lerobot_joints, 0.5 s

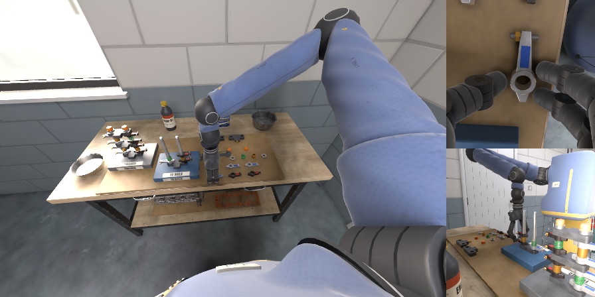R joints 107 28 -119 129 -64 -1 16, 557 -86 34, 0 1 -100, -99 16 0, 29, tips 0 -26 177, 15 25 178, -15 25 178. Torso joints 698. Base. Head -15 45. Camera 135 -26 655, 67 -18 -72, -26 -97 0
{"j1.pos": 107.3, "j2.pos": 28.2, "j3.pos": -119.0, "j4.pos": 128.9, "j5.pos": -64.4, "j6.pos": -0.7, "j7.pos": 16.1, "grip.pos": 19, "thumb_x.pos": 0.0, "thumb_y.pos": -26.2, "thumb_z.pos": 176.5, "index_x.pos": 15.2, "index_y.pos": 25.2, "index_z.pos": 178.2, "middle_x.pos": -15.2, "middle_y.pos": 24.7, "middle_z.pos": 178.0, "t1.pos": 698.2, "forward.pos": 0.0, "left.pos": 0.0, "turn_left.pos": 0.0, "pan.pos": -15.1, "tilt.pos": 45.4}

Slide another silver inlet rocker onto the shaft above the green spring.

{"j1.pos": 107.1, "j2.pos": 28.2, "j3.pos": -119.0, "j4.pos": 128.8, "j5.pos": -64.3, "j6.pos": -0.9, "j7.pos": 16.0, "grip.pos": 11, "thumb_x.pos": 0.0, "thumb_y.pos": -20.0, "thumb_z.pos": 176.6, "index_x.pos": 15.2, "index_y.pos": 18.9, "index_z.pos": 178.2, "middle_x.pos": -15.2, "middle_y.pos": 18.6, "middle_z.pos": 178.0, "t1.pos": 698.0, "forward.pos": 0.0, "left.pos": 0.0, "turn_left.pos": 0.0, "pan.pos": -15.1, "tilt.pos": 45.4}
